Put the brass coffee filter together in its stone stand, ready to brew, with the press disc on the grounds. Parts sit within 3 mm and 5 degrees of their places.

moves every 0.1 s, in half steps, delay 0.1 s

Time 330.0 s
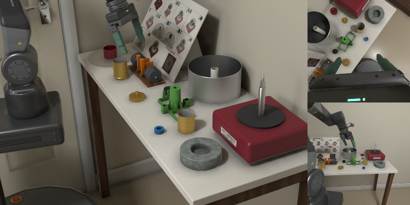C529 R475661631529594480456495410110e375567641

hold
B496498499
B484493498
B470487496
B458481495
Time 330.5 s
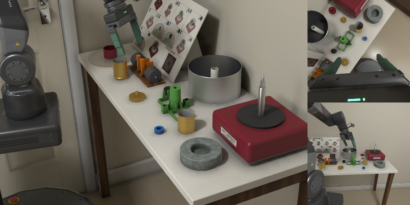C529 R472662628529594480456495410110e373567639

B452478494
B452478494
B457481494
B467486495
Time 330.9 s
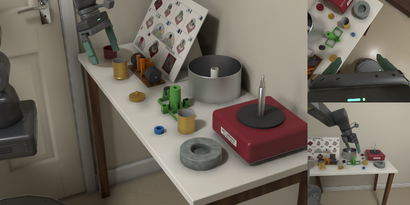C529 R452661612529594480454495411110e355567626

B481491497
hold
hold
hold
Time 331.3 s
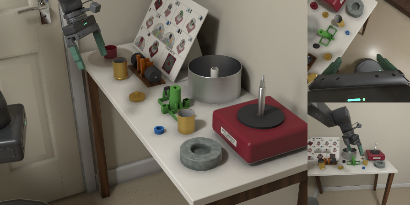C529 R446662606529594480453495412110e346567620

hold
hold
hold
hold
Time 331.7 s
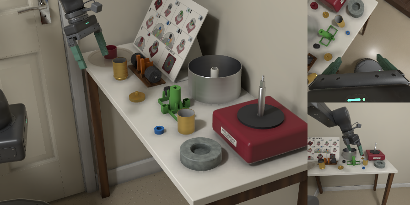C529 R446661607529594480453495412110e347567620

R504502501501506498500
R510504499504512498500
R514506500506518494500
R520508499507526493500
R522510500509530494500
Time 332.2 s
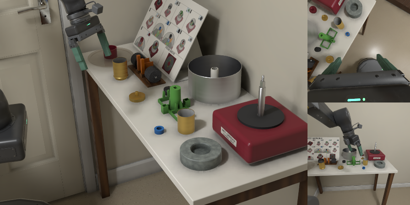C529 R448662607529594480446498416110e349567620

R524512500510532492500
R524512500511534491500
R524512500510534492500
R524512500510532492500
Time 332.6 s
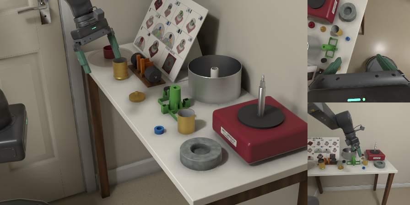C529 R453665607529593479427508432110e355567622

R524514500510532492500
R523514498510532492500
R523512498510532492500
R523512498510534492500
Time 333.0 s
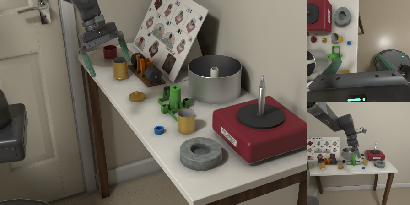C529 R459668606529593479413517453110e362568622

R524512500510534492500
R523512501511532491500
R522512500511532491500
R523512498510532492500
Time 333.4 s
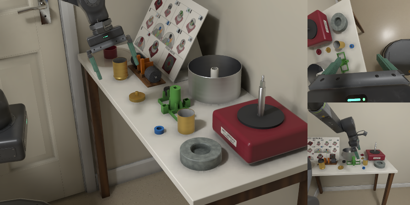C529 R465671606530593480405527482110e370569623

R524514500510532492500
R524514500510532492500
R522512500512532493500
R522512500513534492500
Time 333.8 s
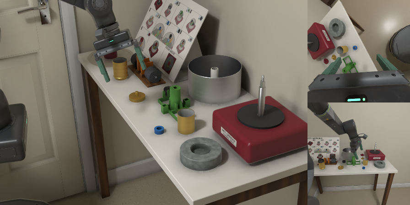C529 R470674606530593479405532505110e375570624

R523512498510534492500
R523512498510532492500
R523512498510532492500
R522512500510532492500
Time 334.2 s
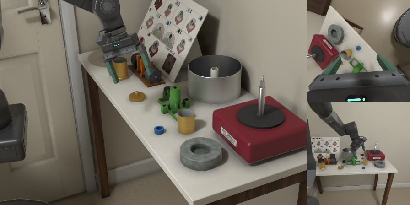C529 R475677606530593480412535532110e381572624

R523512501511532491500
R524512500511532491500
R523514498512532493500
R522512500512532493500
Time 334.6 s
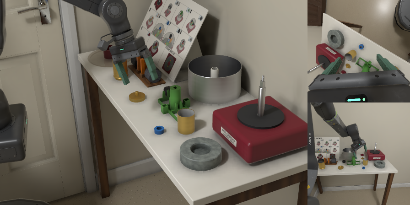C529 R482681606531593480427537558110e389575625

R522512500510534492500
R522512500510534492500
R522512500511532491500
R523512498511532491500
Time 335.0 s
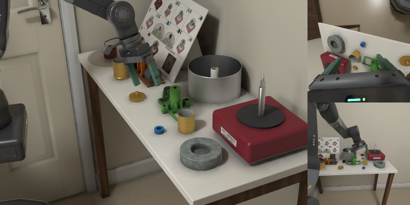C529 R486683606530593479445535576110e393576625

R523512498510532492500
R522512500512532493500
R522512500513532492500
R523512498511532491500
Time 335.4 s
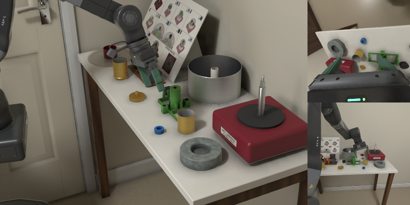C529 R492687606531593480471529591110e400580625

R520512499510532492500
R520514499510532492500
R523512498510532492500
R523512498513532492500
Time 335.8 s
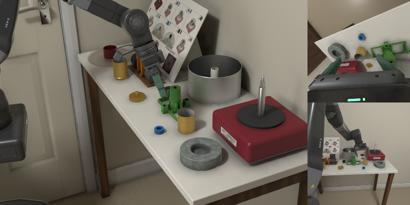C529 R498690605532593480496523597110e405583626

R522512500513532492500
R520514499512532493500
R522514500510532492500
R523514498511534491500
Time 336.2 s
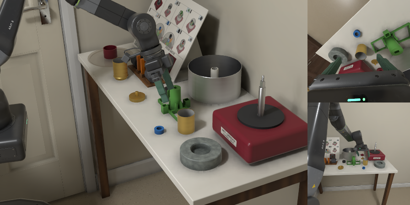C529 R502693605531593480519514597110e409585626

R520514499513532492500
R518512498512530493500
R516512498509526494500
R512508501506520494500
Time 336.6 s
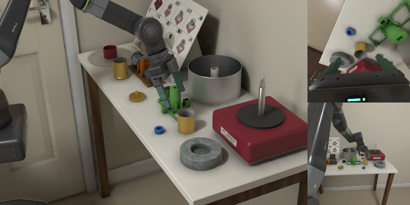C529 R507696605532593481543504590110e414588626

R504506501504512498500
R500502500501506498500
R500500500
hold
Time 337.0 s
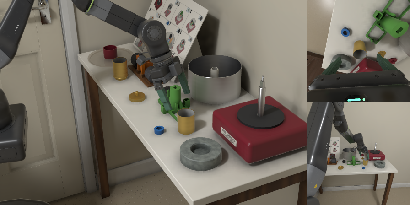C529 R509698605532593480553500585110e416590626

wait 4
R496496499
hold
hold
hold
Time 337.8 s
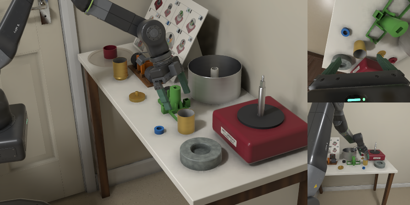C529 R509698605532592480552500585110e416590626

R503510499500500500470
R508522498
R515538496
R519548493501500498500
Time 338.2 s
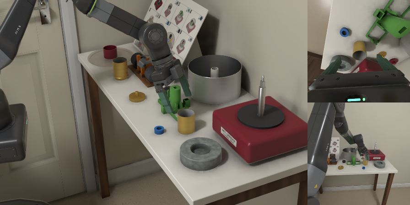C529 R511703604532593480553500585110e420593626

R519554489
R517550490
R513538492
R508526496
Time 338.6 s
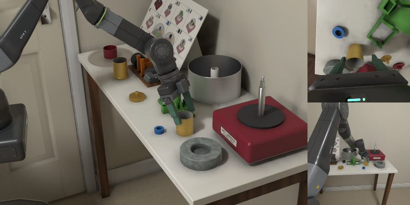C529 R515714602532593480553500585080e427600625

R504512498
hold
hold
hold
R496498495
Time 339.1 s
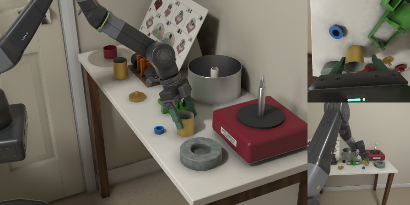C529 R516715601533592480553500585080e428601625

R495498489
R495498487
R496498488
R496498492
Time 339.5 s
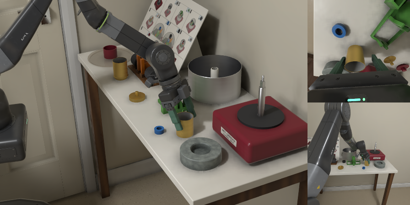C529 R515715599533592480552500585080e428600623

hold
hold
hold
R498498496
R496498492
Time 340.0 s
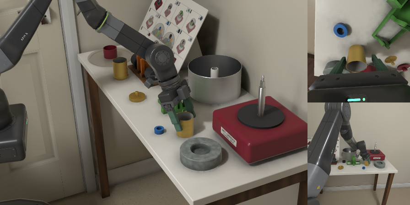C529 R515715598533592480552500585080e428600623

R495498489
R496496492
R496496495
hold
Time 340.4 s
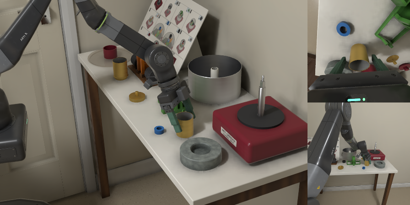C529 R514715596533592480552500585080e427600622

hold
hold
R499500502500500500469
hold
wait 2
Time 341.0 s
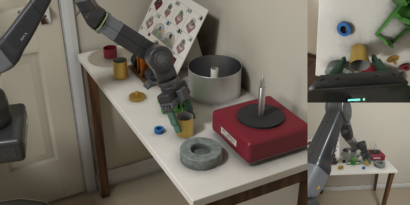C529 R514715596532593480552500585080e427600622

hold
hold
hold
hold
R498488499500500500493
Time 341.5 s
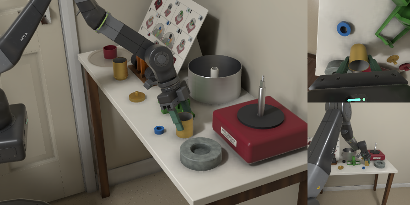C529 R514715596532593480552500585055e427600622

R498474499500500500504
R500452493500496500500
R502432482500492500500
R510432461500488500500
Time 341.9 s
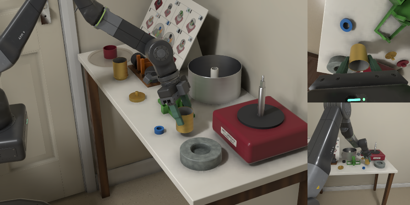C529 R514708595533593481551500586055e425598622

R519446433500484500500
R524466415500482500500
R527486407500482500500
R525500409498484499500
